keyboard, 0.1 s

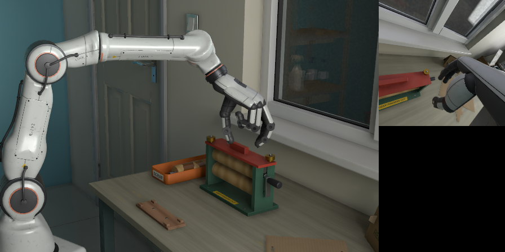R 161 480 1575, 0 100 0, 98 -1 -22, 60, tips 21 26 176, 33 107 178, 9 107 178, -14 57 94, -30 56 85. Base. Camera 1485, 0 27 96, 100 -1 0

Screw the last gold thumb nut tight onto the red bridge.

> a7 r2 s4 q1
